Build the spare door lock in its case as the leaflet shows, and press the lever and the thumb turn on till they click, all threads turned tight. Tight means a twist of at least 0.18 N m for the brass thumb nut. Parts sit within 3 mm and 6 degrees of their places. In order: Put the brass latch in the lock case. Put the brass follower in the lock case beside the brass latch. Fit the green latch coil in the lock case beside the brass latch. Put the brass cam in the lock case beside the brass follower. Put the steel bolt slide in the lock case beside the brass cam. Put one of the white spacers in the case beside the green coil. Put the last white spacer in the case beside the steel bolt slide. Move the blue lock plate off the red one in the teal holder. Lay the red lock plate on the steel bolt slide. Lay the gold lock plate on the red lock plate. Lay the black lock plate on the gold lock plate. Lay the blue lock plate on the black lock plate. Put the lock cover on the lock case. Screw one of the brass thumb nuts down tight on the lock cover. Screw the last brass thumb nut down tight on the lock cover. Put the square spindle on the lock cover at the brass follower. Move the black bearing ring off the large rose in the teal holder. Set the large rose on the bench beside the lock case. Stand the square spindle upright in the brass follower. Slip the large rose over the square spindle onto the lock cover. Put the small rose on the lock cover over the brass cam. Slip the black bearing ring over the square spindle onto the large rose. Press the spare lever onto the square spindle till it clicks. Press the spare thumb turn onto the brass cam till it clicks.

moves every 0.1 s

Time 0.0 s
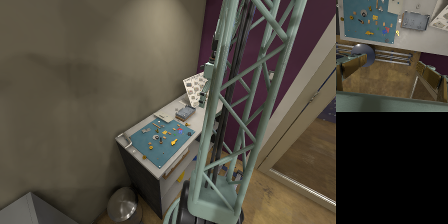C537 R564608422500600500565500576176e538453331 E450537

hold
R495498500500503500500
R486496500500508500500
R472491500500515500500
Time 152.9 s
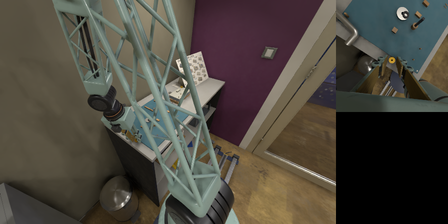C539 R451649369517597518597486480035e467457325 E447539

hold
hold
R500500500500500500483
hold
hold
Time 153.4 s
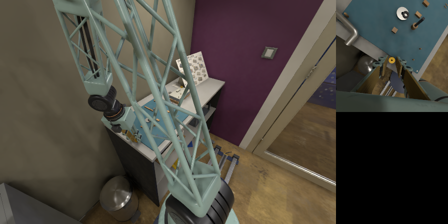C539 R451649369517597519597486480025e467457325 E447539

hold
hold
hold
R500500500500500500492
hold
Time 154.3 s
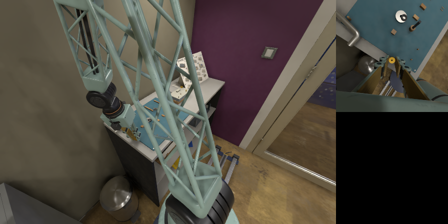C539 R451644370517597519597487480024e470455322 E447539

R513468519498497501500
R521469530497497502500
R526474538497497501500
R528479542498497501500
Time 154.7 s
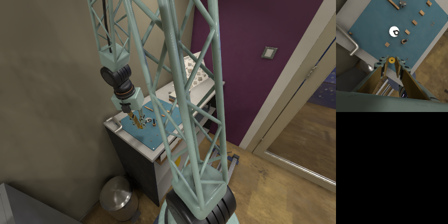C539 R460631384512598513598490486024e487450319 E447539

R529483542499497500500
R531486544500496500500
R532488546499496500500
R533490547498496500500
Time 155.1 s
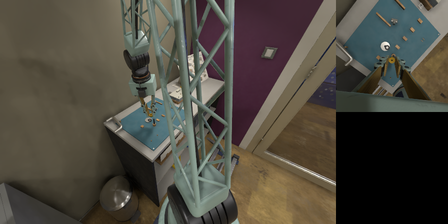C539 R474625403507599509599493492024e497450325 E447539

R534492550498496499500
R536493552498496499500
R537494553498496500500
R538496554498496500500
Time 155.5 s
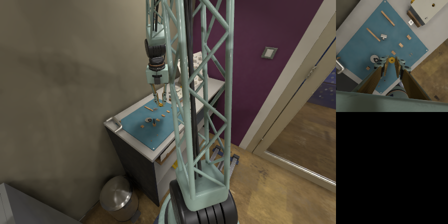C539 R489622425504600504600496498024e504453338 E447539

R538498554498495500500
R537500554498495500500
R537502553499496500500
R537504553499496500500
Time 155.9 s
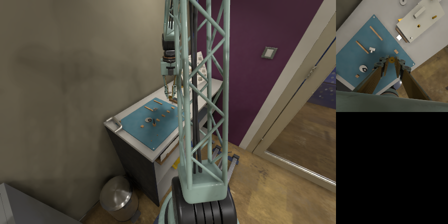C539 R506621448501600498600499506024e511461355 E447539

R537507553498496499500
R535510550498496499500
R529515542499497499500
R522517532500498499500
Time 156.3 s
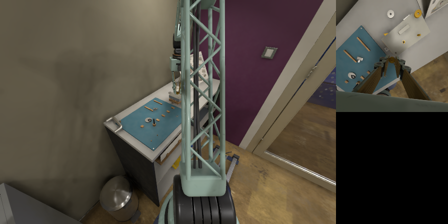C539 R520625467500600493599501511024e519473374 E447539

R512517518501498499500
R505515507
R501511501
R500507499
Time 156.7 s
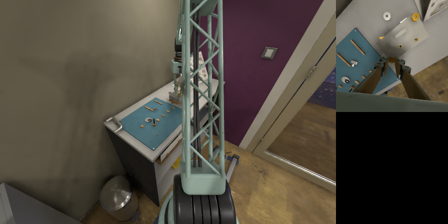C539 R522630470500600494599500512024e520477379 E447539

R500503499
hold
hold
hold
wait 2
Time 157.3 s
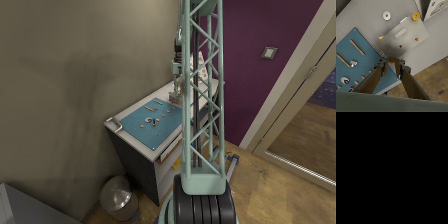C539 R522631470501600494599500512024e520478380 E447539

R500502500502500502500
R500503500504500503500
R500504499
R500505499501500501500
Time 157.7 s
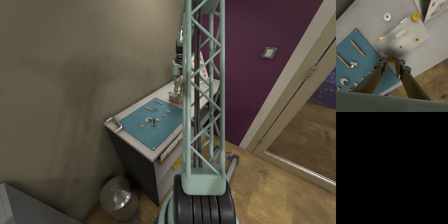C539 R522633470498600498599502512024e521476378 E447539

R500506500
R500505500
R500505500
R500504500
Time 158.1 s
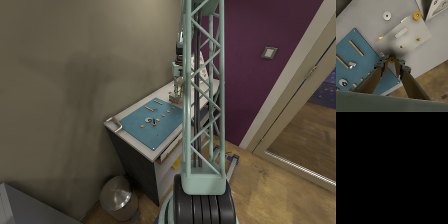C539 R522635470498600498599502512023e522477379 E447539

R500500500
hold
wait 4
R500500500500511500500
R500500500500522500500
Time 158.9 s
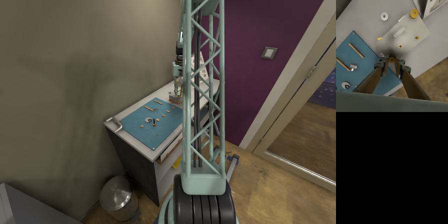C539 R522635470498600498600502501023e522477379 E447539

R500500500500526500500
R500500500500524500500
R500501500500514500500
R500501500500505500500
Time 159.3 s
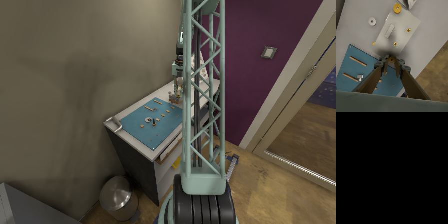C539 R522635470497600499596502474023e522477379 E447539

hold
hold
R500500500500500500510
R500500500500500500503
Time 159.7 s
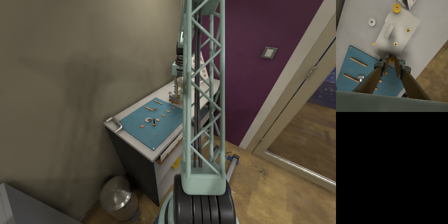C539 R522635470497600499596502472027e522477379 E447539

R500503500501500499500
R499505500501500497500
R498503500
R497501498
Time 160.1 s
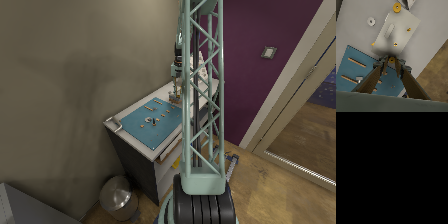C539 R522636470500600499596500472027e521477379 E447539

R496500488
R494500479
R500499487501500500500
R506499503
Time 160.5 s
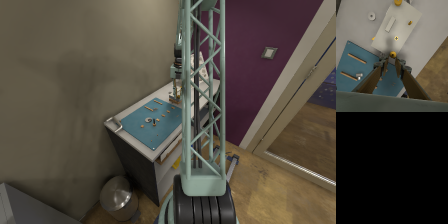C539 R521636465500600501596500473027e520474375 E447539

R510500520
R510501530
R507501527
R501501516
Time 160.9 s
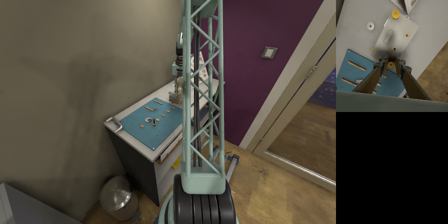C539 R524636474499600499596500473027e522479381 E447539

R493500497
R489500481
R490499471
R493499471
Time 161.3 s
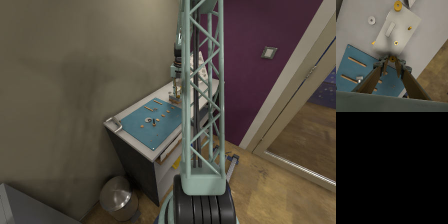C539 R520636467500600500596500473027e520476378 E447539

R500499484
R507499503
R511501520
R510501530
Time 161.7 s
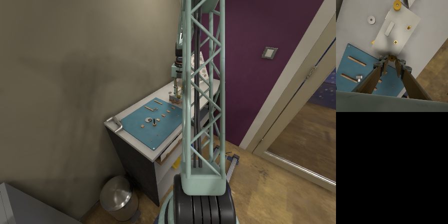C539 R523636470500600500596500473028e521476377 E447539

R507501528
R500501516
R493500496
R489500480
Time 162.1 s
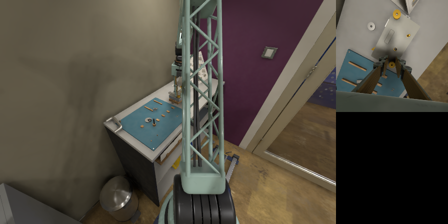C539 R522636473500600499596500473028e521479381 E447539

R491499471
R493499471
R500499485
R507499503
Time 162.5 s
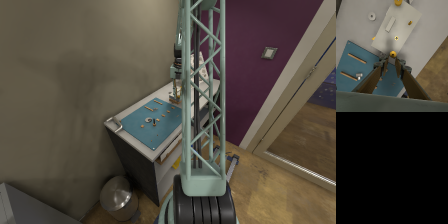C539 R520636465501600501596500473027e520474375 E447539

R511501520
R510501529
R507501528
R501501517
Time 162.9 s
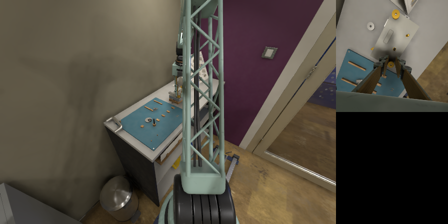C539 R524636474499600499596501473027e522479381 E447539

R493500497
R489500480
R491499471
R493499471
